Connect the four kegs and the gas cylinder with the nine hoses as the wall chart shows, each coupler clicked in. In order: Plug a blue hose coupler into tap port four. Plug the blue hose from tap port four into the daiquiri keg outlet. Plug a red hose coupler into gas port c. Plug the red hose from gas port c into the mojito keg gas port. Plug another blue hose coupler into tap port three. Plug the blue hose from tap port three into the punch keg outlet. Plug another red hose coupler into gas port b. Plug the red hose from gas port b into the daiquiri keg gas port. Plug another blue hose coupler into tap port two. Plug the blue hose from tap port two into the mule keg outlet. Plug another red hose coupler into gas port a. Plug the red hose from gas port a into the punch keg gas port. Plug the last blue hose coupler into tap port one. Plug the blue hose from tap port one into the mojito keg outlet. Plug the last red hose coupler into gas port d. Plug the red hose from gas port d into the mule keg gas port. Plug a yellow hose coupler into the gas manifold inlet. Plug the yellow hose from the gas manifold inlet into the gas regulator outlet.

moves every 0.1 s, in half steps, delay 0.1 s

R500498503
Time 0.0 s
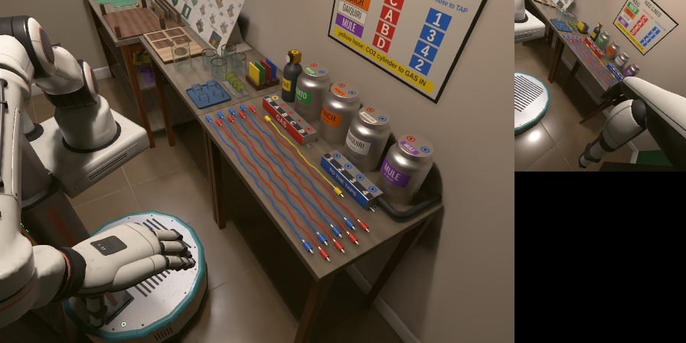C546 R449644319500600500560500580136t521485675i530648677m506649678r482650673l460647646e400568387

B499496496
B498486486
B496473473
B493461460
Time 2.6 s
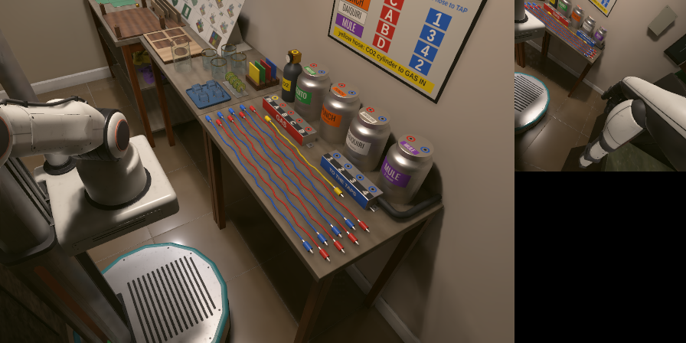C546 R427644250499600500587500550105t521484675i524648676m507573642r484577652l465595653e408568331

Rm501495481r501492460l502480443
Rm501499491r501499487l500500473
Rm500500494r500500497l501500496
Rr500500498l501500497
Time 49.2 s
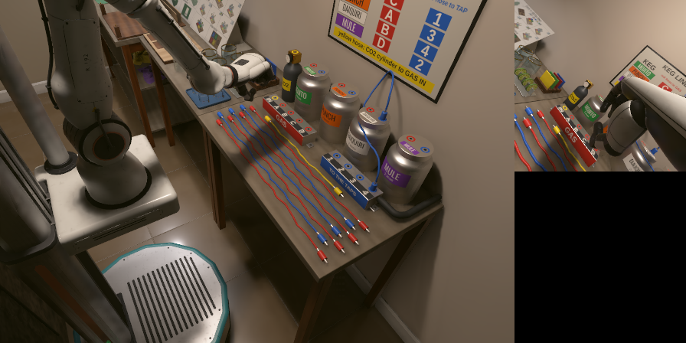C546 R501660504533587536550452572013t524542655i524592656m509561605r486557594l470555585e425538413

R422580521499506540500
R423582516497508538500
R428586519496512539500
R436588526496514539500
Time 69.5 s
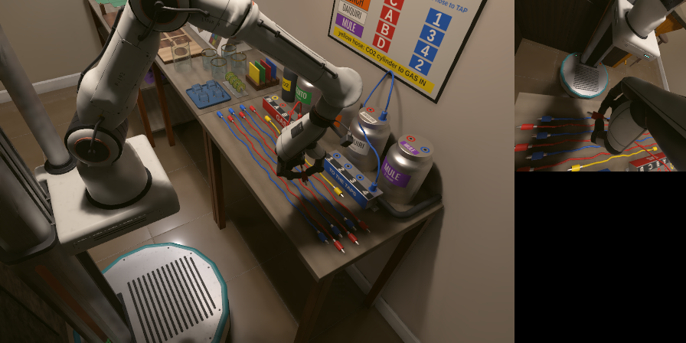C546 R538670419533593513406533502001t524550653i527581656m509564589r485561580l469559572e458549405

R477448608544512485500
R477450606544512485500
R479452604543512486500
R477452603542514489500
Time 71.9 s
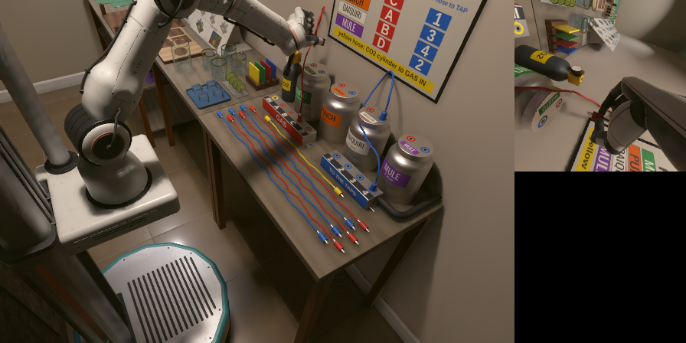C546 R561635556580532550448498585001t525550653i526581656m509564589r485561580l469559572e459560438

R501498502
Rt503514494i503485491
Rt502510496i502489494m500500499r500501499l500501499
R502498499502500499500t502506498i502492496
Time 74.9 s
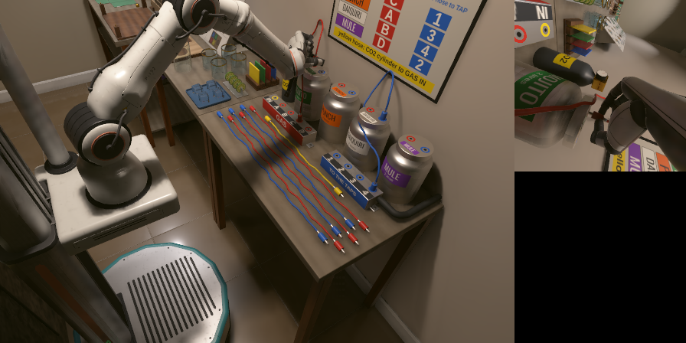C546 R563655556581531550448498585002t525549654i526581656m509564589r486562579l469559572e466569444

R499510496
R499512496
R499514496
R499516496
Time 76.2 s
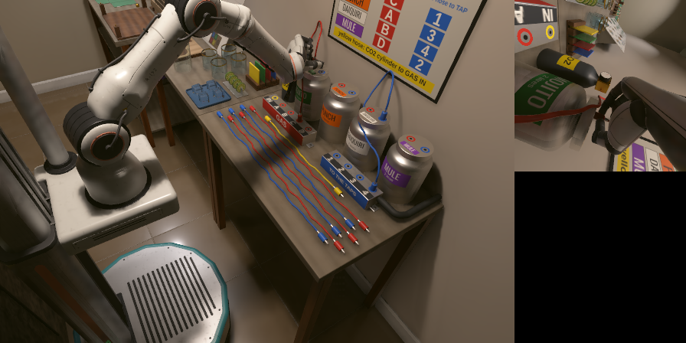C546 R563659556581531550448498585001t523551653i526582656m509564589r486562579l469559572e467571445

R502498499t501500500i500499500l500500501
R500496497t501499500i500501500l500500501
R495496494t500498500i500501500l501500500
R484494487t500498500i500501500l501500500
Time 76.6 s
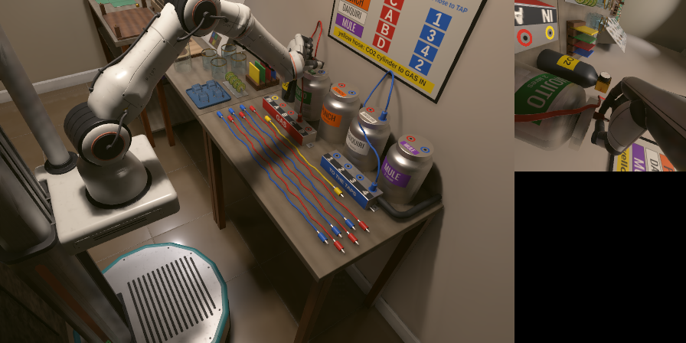C546 R563658556581532550448498585004t523548654i525584657m509564589r486562579l468559573e466570444

R471490480t500497499i500502499
R460488473t500494500i499507499m500499506r500497504l501497503
R454488465t501496501m500499508r500498504l500498504
R448488445t501497501m500499508r500497509l501497508
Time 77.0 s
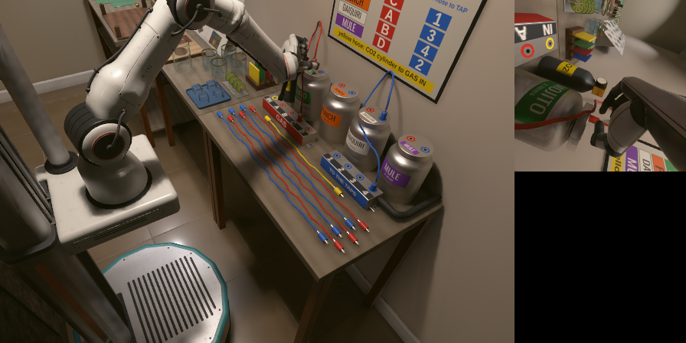C546 R555657551581531550448498585012t524543654i525590656m509563594r486559582l469557575e462564441

R444488424i500501501m499500508r500499505l501500505
R443488413m499499507l501500503
R444488414m500500503r500500503l501500502
R444488414m500500503l500500502
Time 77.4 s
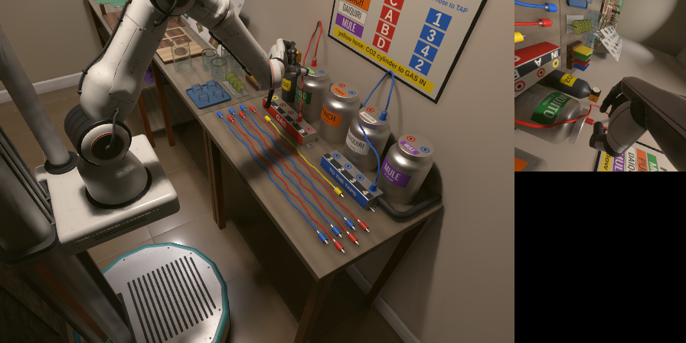C546 R542654534581531550448498585013t524542654i525591657m509562603r486558588l469557580e454553432

R443488413m500500503r500500503l500500502
R442488415r500500503l500500503
R441488414
R442488415r500499502
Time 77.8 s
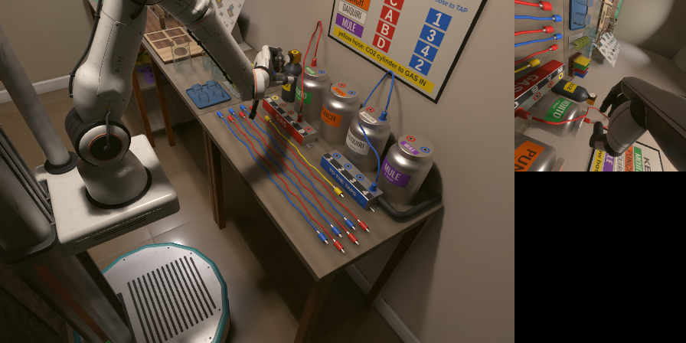C546 R529652516581531551447498585013t524542654i525591657m509562605r486558592l469556584e445545422

R444488414r500499502l501499501
R444488414
R446490420
R467494449
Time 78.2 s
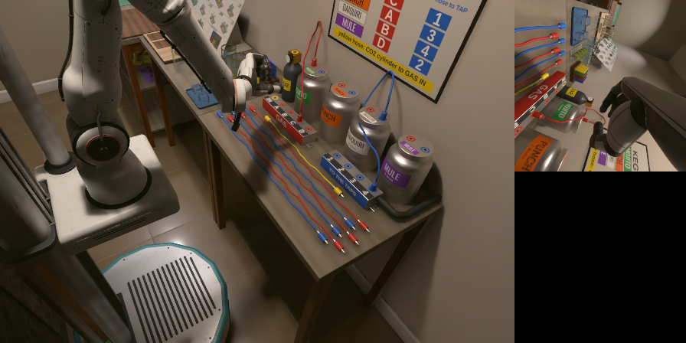C546 R517649498581531551447498585013t524542654i525591657m509562605r486557594l470555585e434539411

R489498483
hold
hold
hold
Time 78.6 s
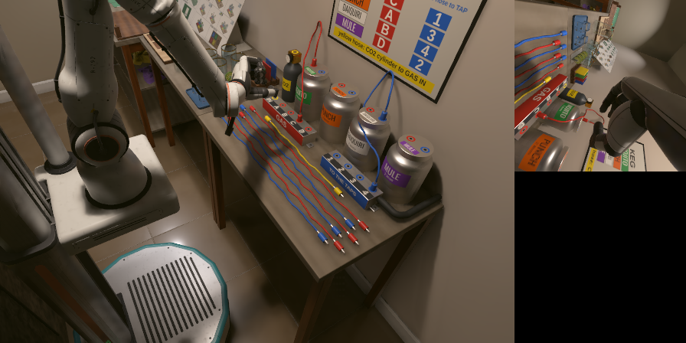C546 R515649496581531550448498585013t524542654i525591657m509562605r486557594l470555585e433539410

hold
R502498496
hold
hold
R500498497
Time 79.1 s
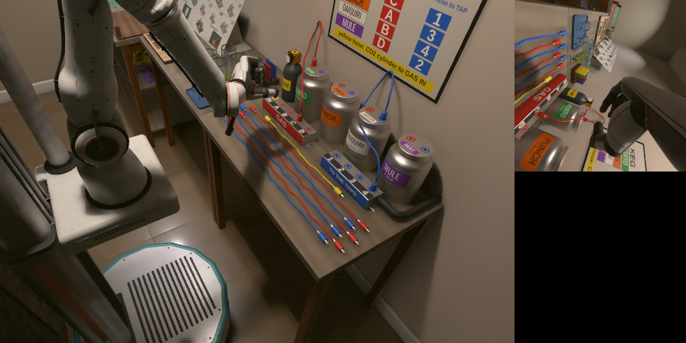C546 R516649495581531550448498585013t524542654i525591657m509562605r486557594l470555585e432539410

hold
hold
R501470494501496494500
R503446482501492489500
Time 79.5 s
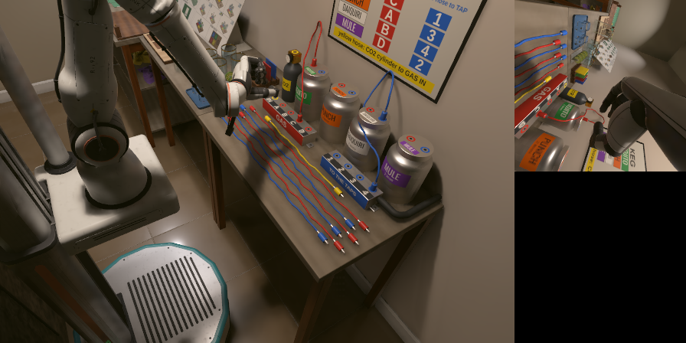C546 R516647495581530551447499585013t524542654i525591657m509562605r486557594l470555585e431538409

R513450449497492490500
R522472418492494493500
R526496407489492499500
R527518412485492504500
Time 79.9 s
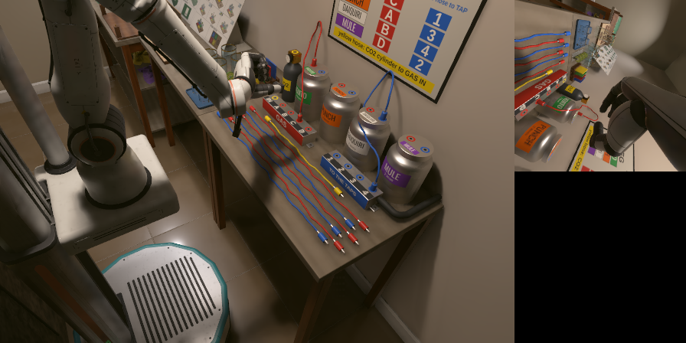C546 R519640480578528555441506581013t524542654i525591657m509562605r486557594l470555585e425537403

R528530416482492507500
R526536420478490508500
R524536424478486508500
R523534430476484509500
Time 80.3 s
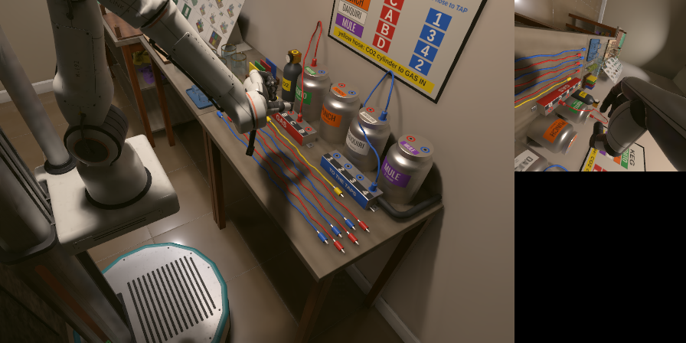C546 R524648463572539558433514573013t524542654i525591657m509562605r486557594l470555585e431538401

R523534433473482508500
R524534434472482507500
R526534433469480507500
R525532436468478508500
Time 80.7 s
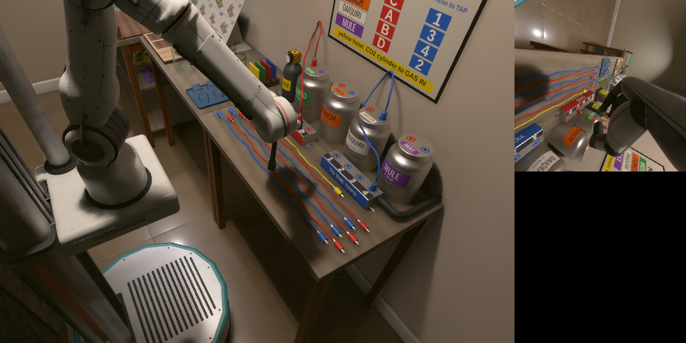C546 R528656449560554559422523558013t524542654i525591657m509562605r486557594l470555585e440540398

R524532437465476508500
R527534437462474507500
R528534439459474507500
R530534438458474505500
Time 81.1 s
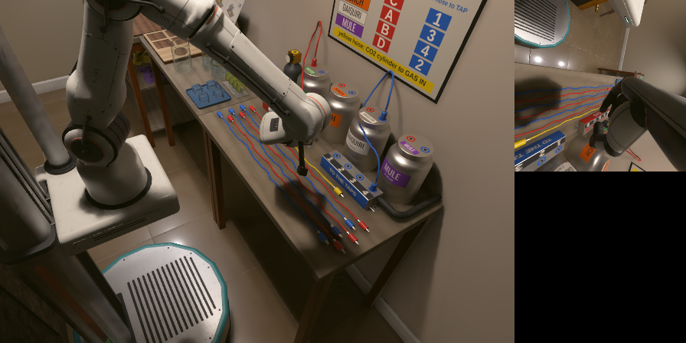C546 R533664435546572553412532534013t524542654i525591657m509562605r486557594l470555585e450544398

R528532439457476504500
R530534438454476506500
R531536439454476506500
R532538441453478505500
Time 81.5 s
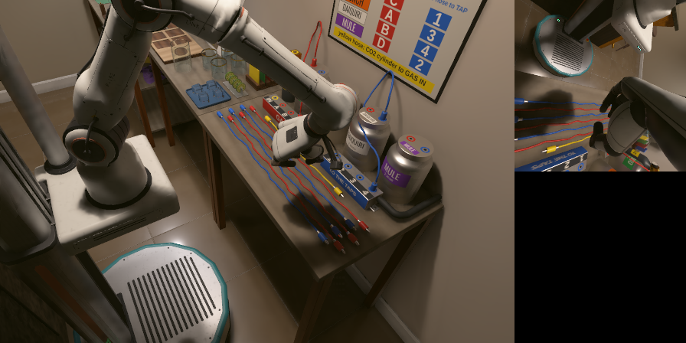C546 R539672420534587535406534506013t524542654i525591657m509562605r486557594l470555585e460550400

R532542441451478506500
R530548442449478507500
R529560443449478507500
R529572446448476509500
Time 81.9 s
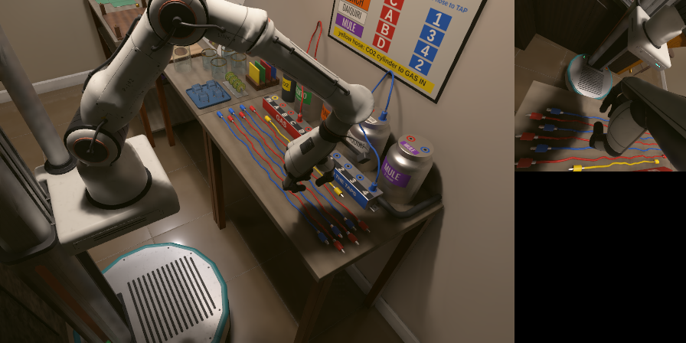C546 R545682405525597508406526479013t524542654i525591657m509562605r486557594l470555585e472559405

R524586453446474510500
R518596462446472510500
R509592480455474508500
R502578490465476508500
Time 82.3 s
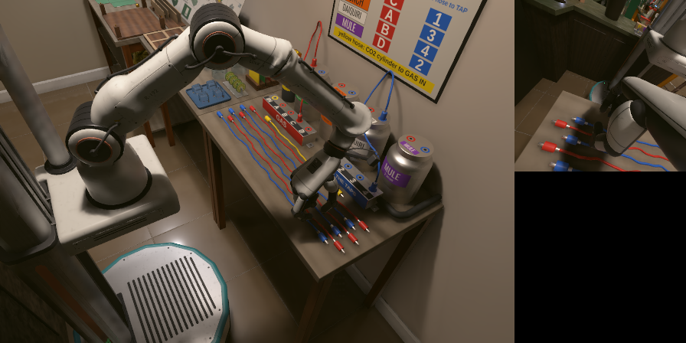C546 R550702396518596478411506454013t524542654i525591657m509562605r486557594l470555585e485577414

R497542497480486503500
R496516501
hold
hold
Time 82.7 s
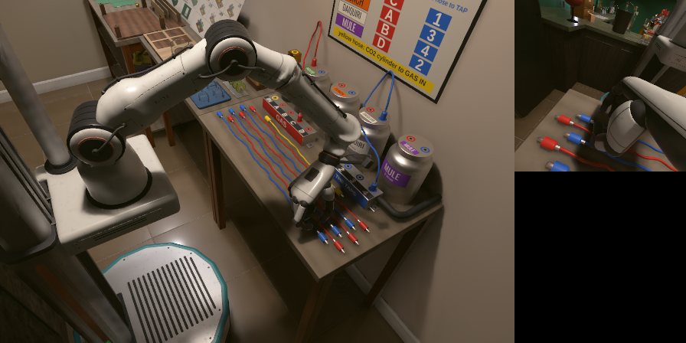C546 R550707395518594470414500449013t524542654i525591657m509562605r486557594l470555585e488582417

hold
hold
R498500501
R497500503
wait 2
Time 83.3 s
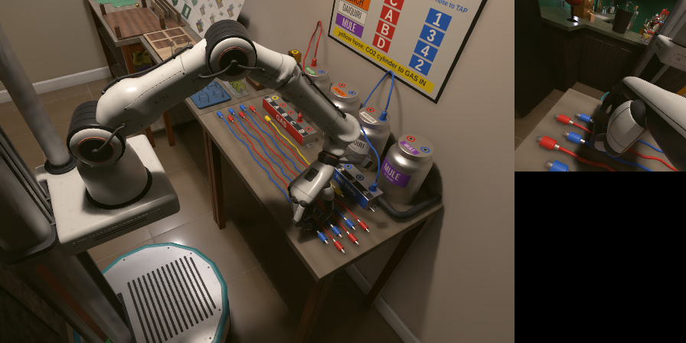C546 R550707395518594470414500449013t524542654i525591657m509562605r486557594l470555585e488582418

hold
R509508485
R517516473
R516520469
R510516474500502500500
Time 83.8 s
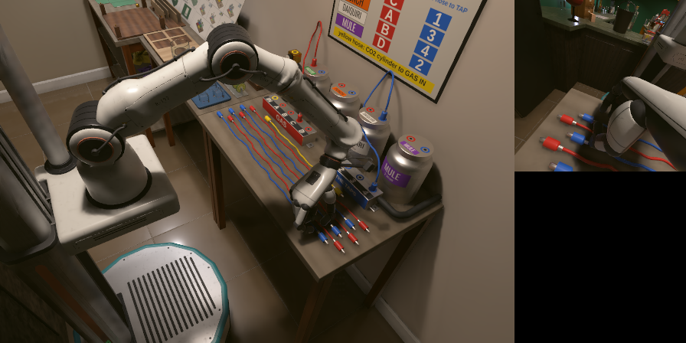C546 R552710392518594470414500449013t524542654i525591657m509562605r486557594l470555585e490585416

R496510483500508500500
R486506488499512498500
R478502492500514497500
R477500490502514499500
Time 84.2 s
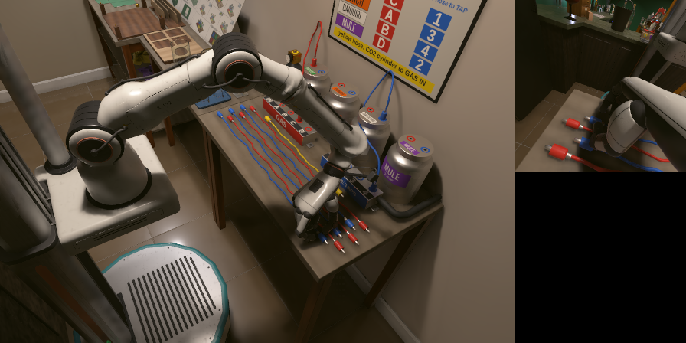C546 R551712388516594469411500455013t524542654i525591657m509562605r486557594l470555585e491587414

R481504492500512500500
R485510494500508500500
R492512496500504500500
R496512498t500500501
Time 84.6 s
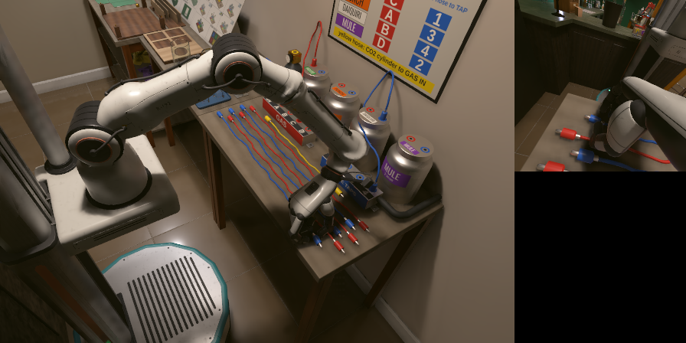C546 R548714387514594468408501462013t524542654i525591657m509562605r486557594l470555585e492587412

hold
hold
hold
R499504498t500504500i500495500
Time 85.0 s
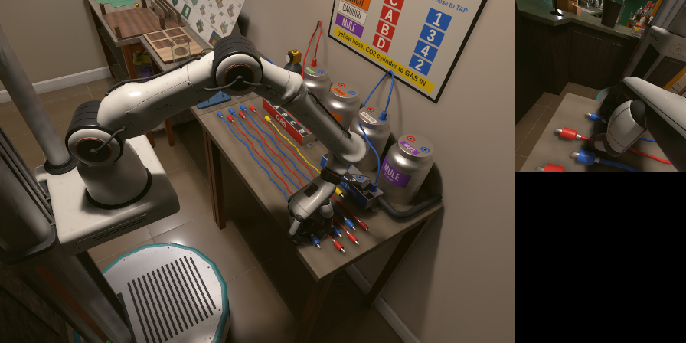C546 R547715387514594468408501462012t525543654i525591656m509562605r486557594l470555585e492587412

R499504496
R499504496
R499504496t500503500i501496500
Ri501496501
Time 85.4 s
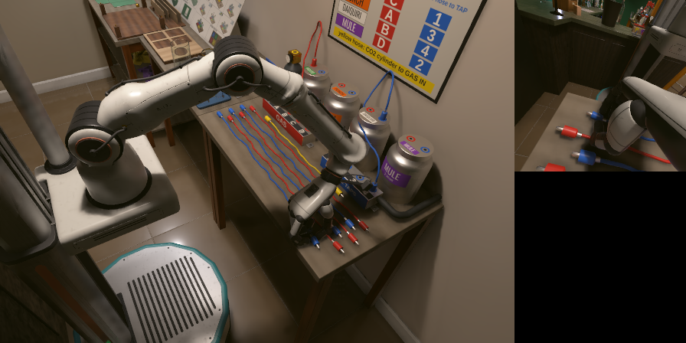C546 R548715386514594468408501462007t524546654i525587656m509562605r486557594l470555585e492588412

Ri500496501
R496498498t500503501i500496501
R499492498t500501500i500498499r500500499
R499484498t501509496i502491495m500500496r500501496l500501497
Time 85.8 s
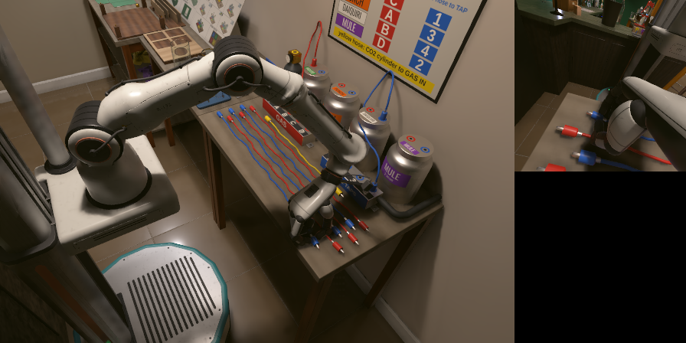C546 R548715386514594468408501462003t524547655i526583657m509562605r486557594l470555585e492587412

R499476498t502516493i503484492r500500496l501500496
R497466500t501511495i501489495m500500495r500500496l501501496
R498462501t501507497i501493497m500500495r500500496l501501496
R498474501i501493497r500500496
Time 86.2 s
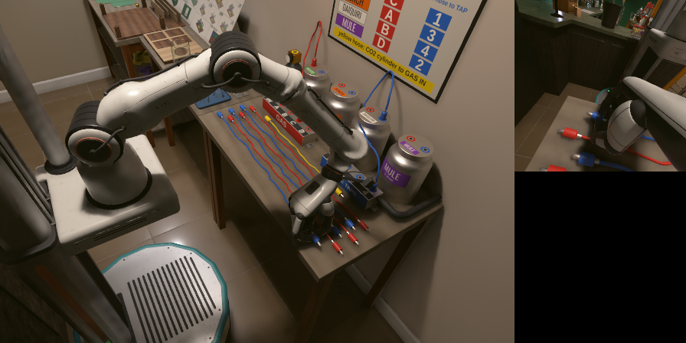C546 R548709386514594468408501462001t524549654i526581656m509562600r486557589l470556581e490583412

Rt501508497i501492496m500500496r500501496l501501497
R499498498i501493497m500500496r500501496l500501497
Rm500500496r500501496l500501497
Rm500500496r500501496l500501497
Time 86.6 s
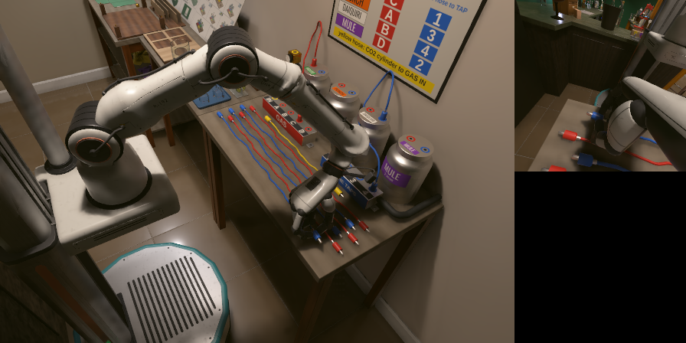C546 R548707386514594468408501462002t524548654i526581656m509562595r486558584l470558576e489583412

Rm500500496r499501497l500501497
R500480503502500499500
R502450506503502495500m500502497r499502498l500501498
R508428514514510489500i501492496
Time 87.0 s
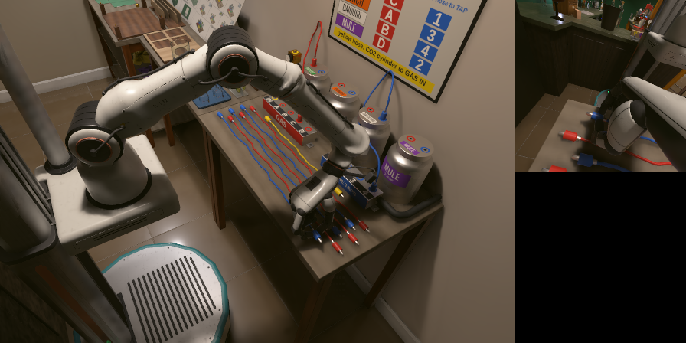C546 R548704387514594469408502462002t524549654i526581656m509562590r486559581l469559573e487579411

R515424519533522484500t502510496i502490495r500502499
R520430522547530482500t502512495i502489494
R523438525553532483500t502514494i502487493
R524448530553530483500t502516493i502486492
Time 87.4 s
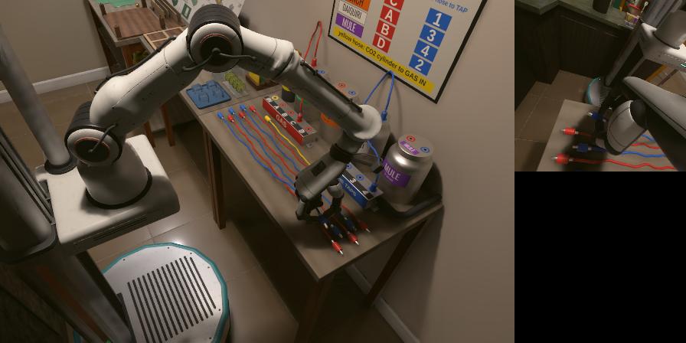C546 R552689392523597490404520481002t524549654i526581656m509564589r486561580l469560572e480567403

R524456530553528483500t502517492i503484491
R524462530553528483500t503517493
R522466531550526483500
R522470531549526484500
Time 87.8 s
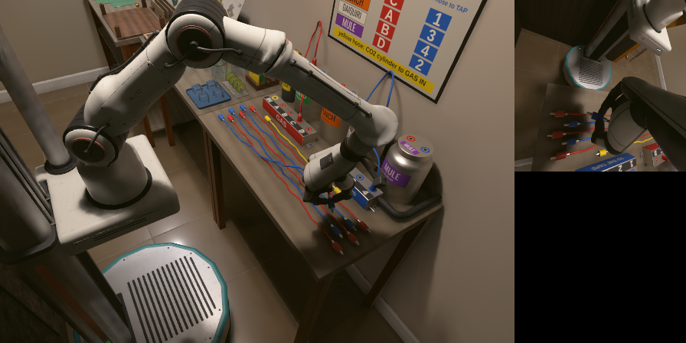C546 R558681400536592519407534513002t524550654i526581656m509564589r486561580l469560572e475562395

R522472531549526484500
R522476531546528484500
R525476531546528484500
R525480534544528485500
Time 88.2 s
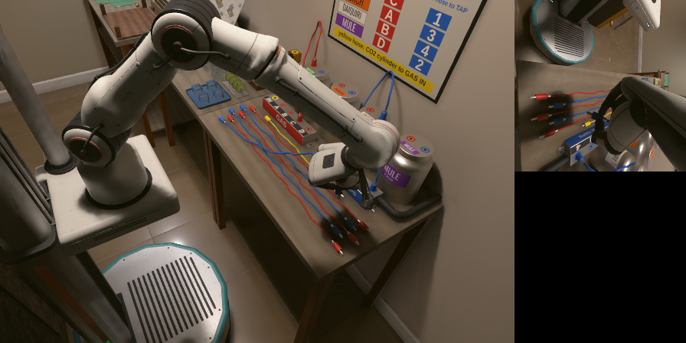C546 R564674408551577538416535542002t524550654i526581656m509564589r486561580l469560572e472560389

R525484534542528485500
R525486534537528486500
R526488536538530487500
R527492537536530487500
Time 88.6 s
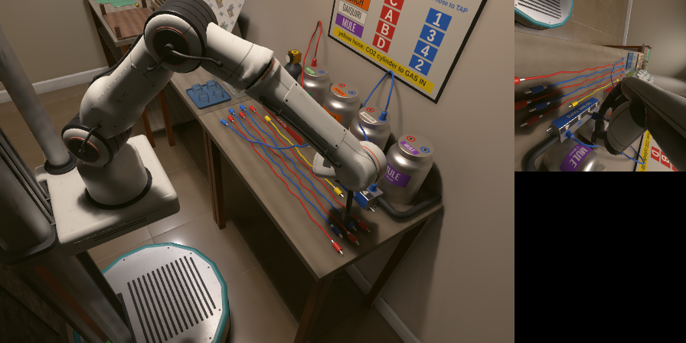C546 R572670417567559545431526568002t524550654i526581656m509564589r486561580l469560572e471560386

R527496537531528488500
R527498540528528490500
R527502540527530492500
R528504541524530491500
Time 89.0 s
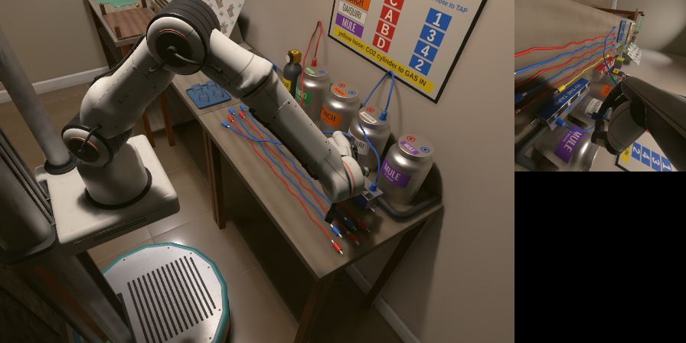C546 R579669425580545540450513585002t524550654i526581656m509564589r486561580l469560572e473561388

R531508545521528491500
R533510548519528492500
R536516551517526492500
R533518548512522493500
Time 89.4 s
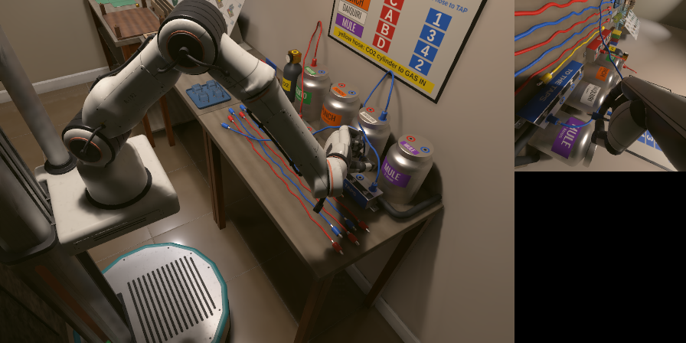C546 R588670434589535528469502595002t524550654i526581656m509564589r486561580l469560572e477564393

R529518543509518495500
R519512531505512496500
R504506515503506497500
R498500504502502499500
